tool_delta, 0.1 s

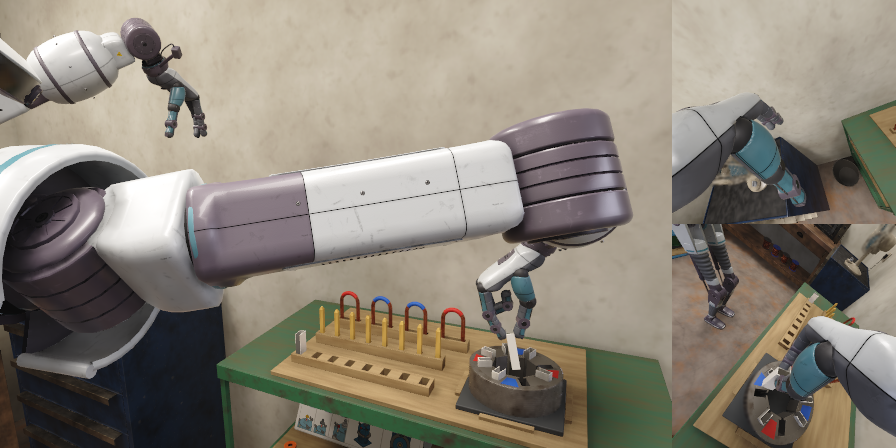R 331 393 824, 15 98 -9, -92 17 36, 2, tips 22 42 153, 24 72 155, 9 56 78. L -414 -11 1265, 0 100 0, -30 0 -95, 119, tips 21 14 152, 30 -130 154, 6 -130 154. Base. Camera 582, -1 20 98, 100 3 0

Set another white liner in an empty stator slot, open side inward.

R502481516503502480498t501507497i501491497m500500500 L500500500500500500500
